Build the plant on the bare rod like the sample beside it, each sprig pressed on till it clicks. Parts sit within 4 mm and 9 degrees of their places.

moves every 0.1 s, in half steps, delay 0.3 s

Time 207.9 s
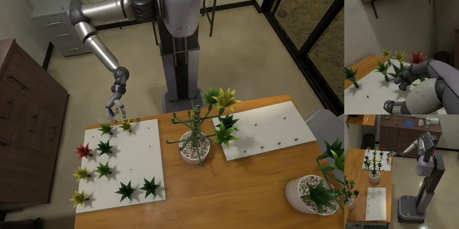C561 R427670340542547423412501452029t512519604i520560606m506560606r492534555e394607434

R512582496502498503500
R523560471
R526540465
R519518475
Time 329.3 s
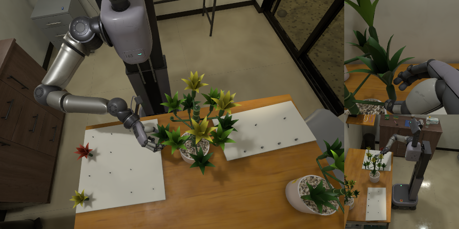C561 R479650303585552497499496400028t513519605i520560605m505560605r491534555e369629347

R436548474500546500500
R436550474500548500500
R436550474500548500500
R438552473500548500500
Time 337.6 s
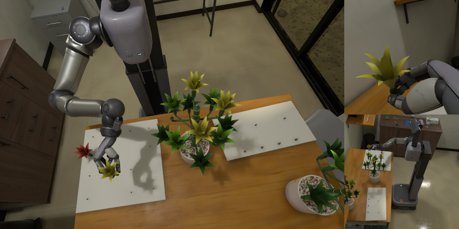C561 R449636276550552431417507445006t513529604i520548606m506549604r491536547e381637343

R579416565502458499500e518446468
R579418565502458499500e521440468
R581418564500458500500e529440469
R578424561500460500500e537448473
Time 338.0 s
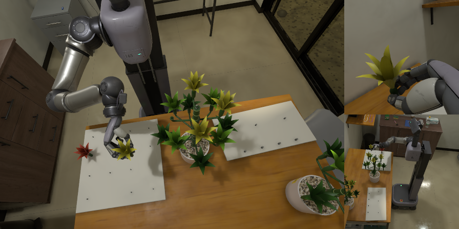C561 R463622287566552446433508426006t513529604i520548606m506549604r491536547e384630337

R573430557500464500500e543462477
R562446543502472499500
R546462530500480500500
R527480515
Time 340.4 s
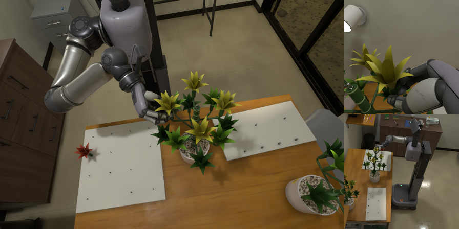C561 R491604305586549486481506402008t512528604i521548606m505550605r491536547e394621332

R501510502
R501512502e500514503
R501514502
R501514502
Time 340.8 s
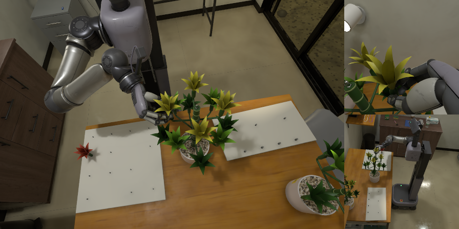C561 R491606305586549486481506402008t512528604i521548606m505550605r491536547e393622332

hold
hold
hold
hold
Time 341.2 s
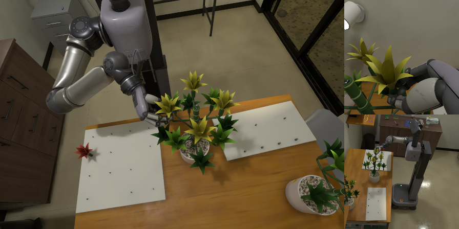C561 R491608305586549486481506402008t512528604i521548606m505550605r491536547e393624332

hold
R500502497t502514495i497491496m500494497
R499506493t503518493i497489495m500492496
R498512491
R499516496t503519493i497488496m500492497
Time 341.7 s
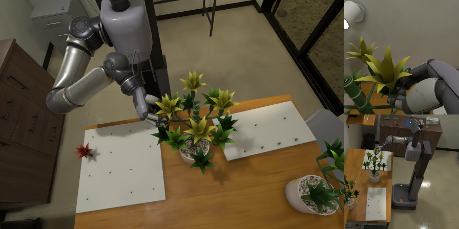C561 R491608305586549486481506402008t512528604i521548606m505550605r491536547e393624332

R499520498
R500522500t501518493i497487495
R502522499
R502522499
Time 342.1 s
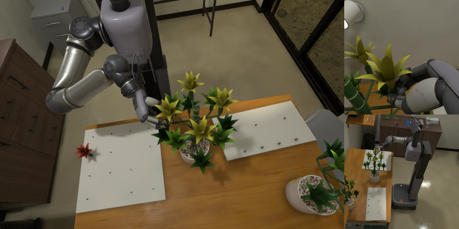C561 R491609304586549486481506402006t513529604i521548606m505548604r491536547e392624333

R503520500
R504518499
hold
Rt497517493
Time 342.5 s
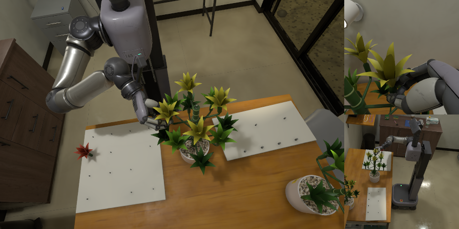C561 R490612304586548486481506402006t515530604i521549606m505548605r491536547e391626334

hold
R506512498
R507498499
R508486501t497513496i497489496m499495498
R508484501t499504499i499496499m500498499
Rt501499500i500501500m500501500
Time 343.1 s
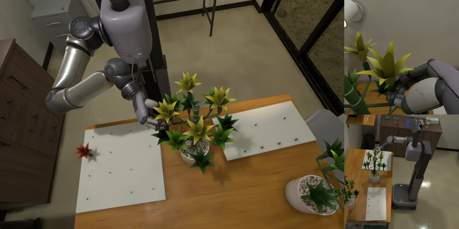C561 R490612304586549486481506402006t516530604i521549606m505548605r491536547e391626334

Rt501498500i500502500m501502500
R504498502498498501500t501497500i500503500m500504500
R504498502t500496500i500504500m500505500
Rt499495500i499506499m500506500r500499504
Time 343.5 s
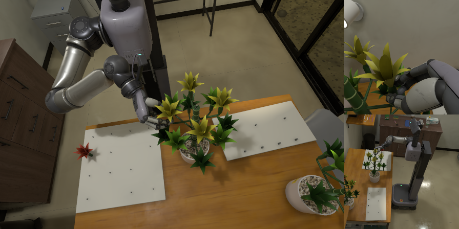C561 R491610304586549486480506402009t516528604i522550606m505549605r491536547e392624333

Rt498498500i499504499r500498505
Rt498499500i499502499m500502500r500498506
Rt498500500r500499505
R500498503t498495500i500504500m500504500r500500504e501508502
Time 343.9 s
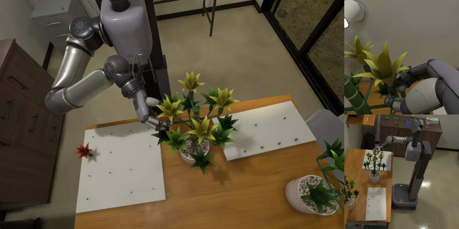C561 R491610304586550487481506402019t515523604i521556606m505555605r491535550e392624333

R487492506
R469488506
R445490495500504500500
R428498480500506500500e427480524
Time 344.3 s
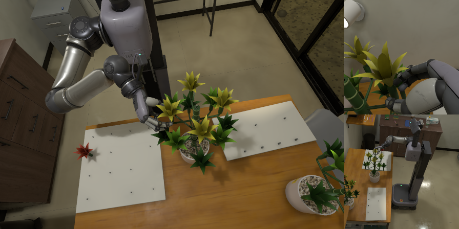C561 R491610304586550487481506402023t513522604i520558605m505557605r491534555e392624333

R411512461500510500500e407480537
R401526448498512501500e400474548
R400546441498516501500e408488555
R406562439498520501500e424502555
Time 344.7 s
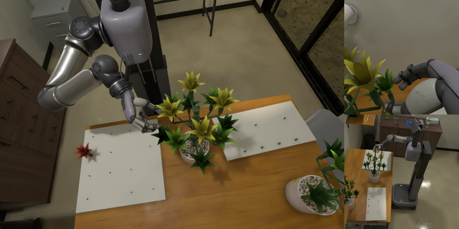C561 R479609301585550484478506403028t513519604i520560605m505560605r491534555e380622337

R417578443500524503500e443518550
R424590448500524503500e456526547
R427600458500524503500e461532548
R427604468498522501500
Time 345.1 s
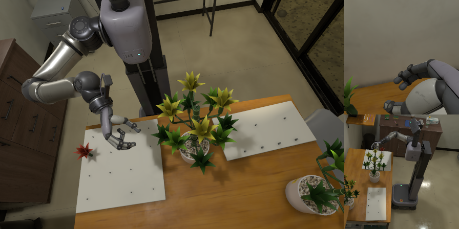C561 R462619290583550474467505406028t513519604i520560605m505560605r491534555e366622346

R420602482498518501500
R414596494498514501500
R405588509500508503500
R398578519500504503500
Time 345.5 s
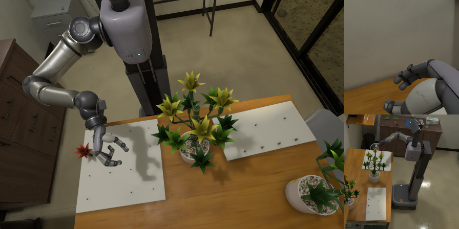C561 R450634284578551464456504410028t513519604i520560605m505560605r491534555e361626352

R391566530500502503500
R387556538
R384544543
R381534546498502501500
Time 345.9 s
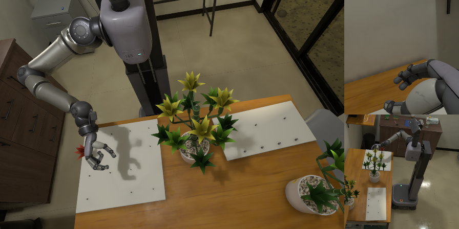C561 R430651285576551460452503412028t513519604i520560605m505560605r491534555e349622368

R379526547
R379522550500504503500
R378518552501508502500
R380516554501510502500e497438571
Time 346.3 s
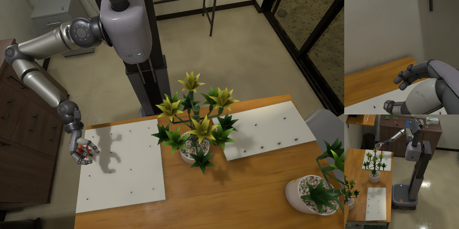C561 R412658292575551459451502413028t513519604i520560605m505560605r491534555e343612380

R383518559498514501500
R390526564500518503500
R408538570498524501500
R429554571498530501500
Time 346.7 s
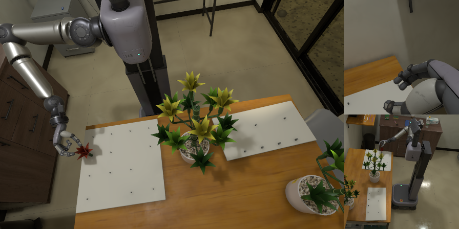C561 R390661301573552456447502415028t513519604i520560605m505560605r491534555e341599393

R464574564498532501500
R494586548500534503500
R526590520501528502500
R542584495501522502500
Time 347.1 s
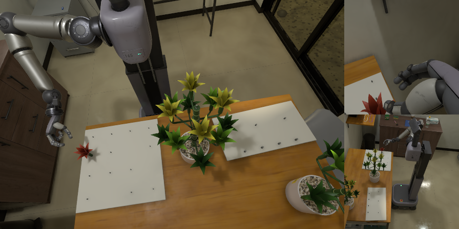C561 R373668313565552445435500424028t513519604i520560605m505560605r491534555e341595403

R544564478501514502500
R536544474
R522522480
hold
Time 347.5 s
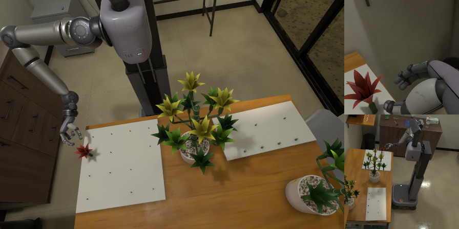C561 R377684316555552435423500436028t513519604i520560605m505560605r491534555e340603395

hold
hold
R514508486
R526520475
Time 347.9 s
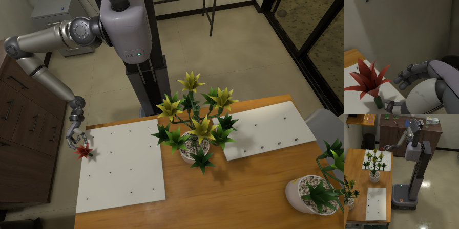C561 R380688313553553434422500437028t513519604i520560605m505560605r491534555e341609388

R533528464
R531528465
R527522469
R523518477
hold
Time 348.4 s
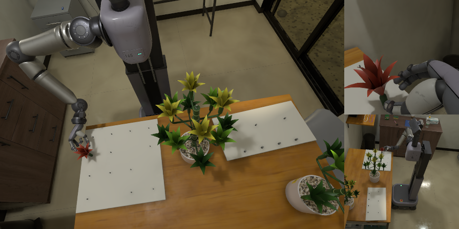C561 R384692308553553434422500437028t513519604i520560605m505560605r491534555e343615382

R508504494
hold
Rt500504500i499495500m500497500
Rt500505500m500496500
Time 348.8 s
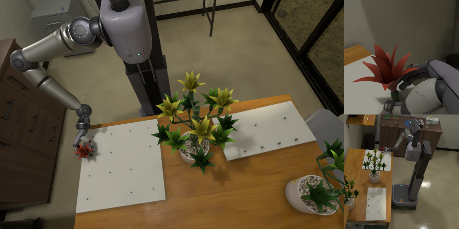C561 R387695305553553434422500437028t513519604i520560605m505560605r491534555e344618379

Ri500494500
Rt500504500i500494500m500496500
Rt500503500i500495500m500496500
Rt500503500i500494499m500496500
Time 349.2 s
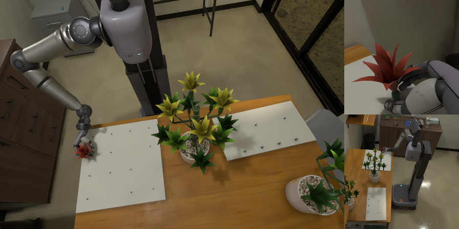C561 R387695304553553434422500437021t513522604i520556605m505557605r491534555e344618379

Rt500504500i500494499m500496500
Rt500504500i500495500m500496500
Rt500504500i500496500m500496500
Rt500501500i500501500m500500501
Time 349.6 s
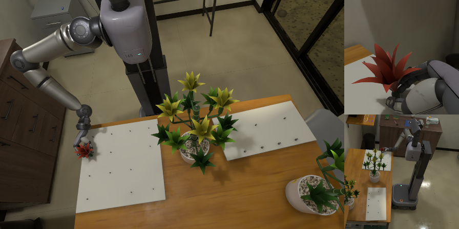C561 R387695304553553434422500437014t513525604i520550605m505553605r491534555e344618379

Rt500505498i499499499m500499499
Rt501509497i499497498m500497498r500500498
R501496502t501510497i499495499m500496498
R501486502i499495498m500495498r500500497
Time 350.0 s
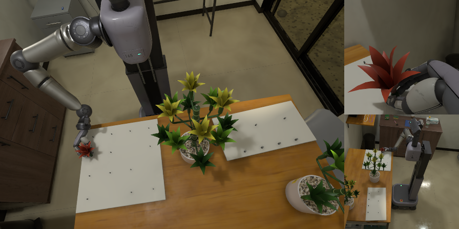C561 R387695304553553434422500437009t513527605i520547605m505551606r491534555e344618379

R500472500
R502460499r500500498
R503458500i499496499r500500498
R503470500
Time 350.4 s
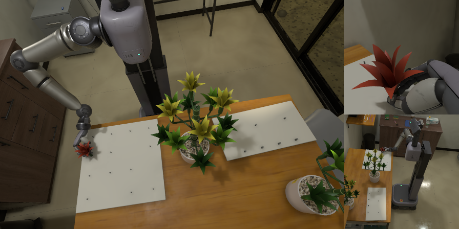C561 R387693305553553434422500437007t513529604i520547605m506550605r491534553e343617380

Rr500500498
hold
Rr500501498
hold
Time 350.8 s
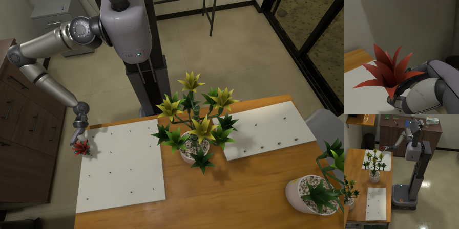C561 R387687304553553434422500437007t513529604i519547605m506550605r491534551e342614382

hold
Rr500501498
R506490495
R517476486
R532458470
R548442454502500499500
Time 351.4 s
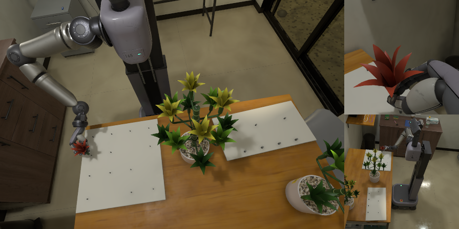C561 R387687304553553434422500437006t513529604i519547605m506550605r491536547e342614382

R564428442
R575420436
R581416434
R585414436e521516446
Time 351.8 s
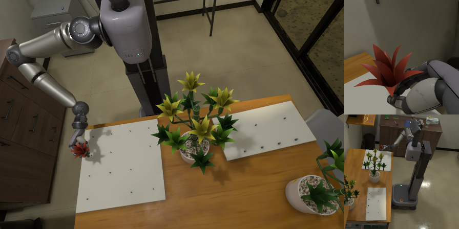C561 R393680299553553434422500437006t513529604i519546605m506550605r491536547e343613381

R585412440502500499500e527518441
R588412446
R588410454
R591408464502502499500
